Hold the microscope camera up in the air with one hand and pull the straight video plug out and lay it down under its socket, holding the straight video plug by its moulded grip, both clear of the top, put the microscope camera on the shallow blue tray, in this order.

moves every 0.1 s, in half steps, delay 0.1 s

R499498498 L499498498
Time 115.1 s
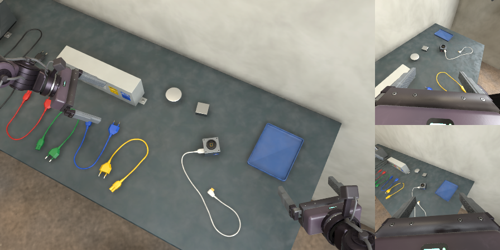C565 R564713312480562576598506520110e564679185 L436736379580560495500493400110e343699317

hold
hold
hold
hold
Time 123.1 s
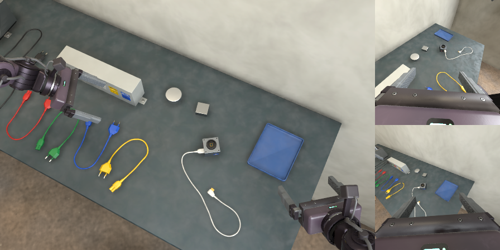C565 R564713313480562576598506520110e565679185 L436736380579561495500493400110e343699317

hold
hold
hold
hold
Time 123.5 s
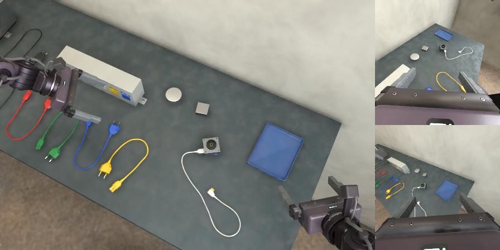C565 R564713313480562576598506520110e565679185 L436736380579561495500493400110e343699317

hold
hold
hold
hold
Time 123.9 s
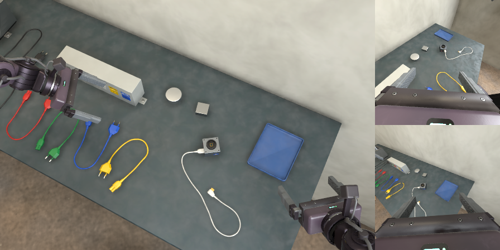C565 R564713313480562576598506520110e565679185 L436736380579561495500493400110e343699317

hold
hold
hold
hold
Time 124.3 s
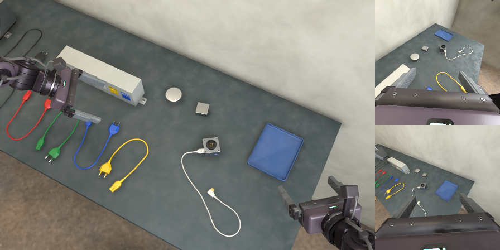C565 R564713313480562576598506520110e565679185 L436736380579561495500493400110e343699317

hold
hold
hold
hold
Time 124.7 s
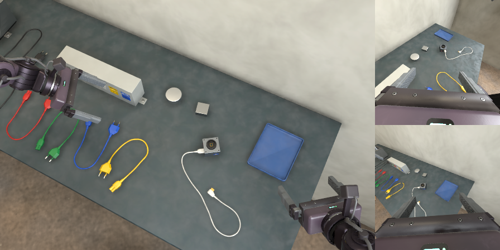C565 R564713313480562576598506520110e565679185 L436736380579561495500493400110e343699317

hold
hold
hold
hold
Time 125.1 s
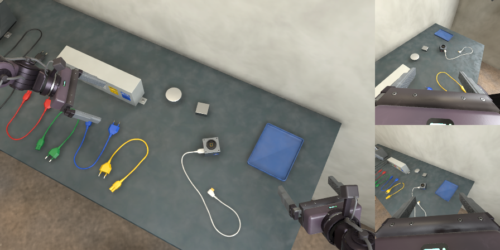C565 R564713313480562576598506520110e565679185 L436736380579561495500493400110e343699317

hold
hold
hold
hold
